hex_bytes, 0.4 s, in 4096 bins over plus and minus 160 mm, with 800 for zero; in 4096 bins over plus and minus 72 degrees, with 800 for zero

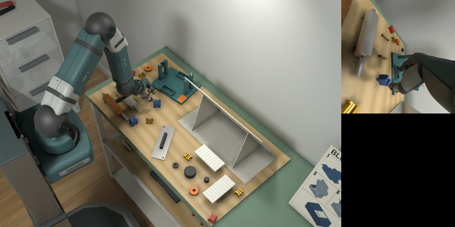R -114 1384 1198, 50 86 -1, 3 0 100, 19, tips 15 23 124, 15 70 125, 6 44 74. Base. Camera 1467, -2 78 62, 100 2 0

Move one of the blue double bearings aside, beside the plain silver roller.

83F8028ED8077FF80BCDB800800800800800800800800800800800800
